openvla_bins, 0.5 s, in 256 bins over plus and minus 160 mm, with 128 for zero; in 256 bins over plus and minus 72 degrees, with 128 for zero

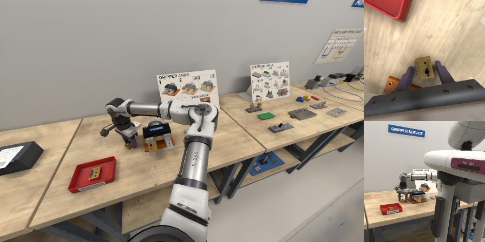R -272 120 644, -1 79 61, -85 -33 42, 56. Base. Camera 1385, 0 -79 -61

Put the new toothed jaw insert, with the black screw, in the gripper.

128 128 128 128 128 128 62 128 128 128
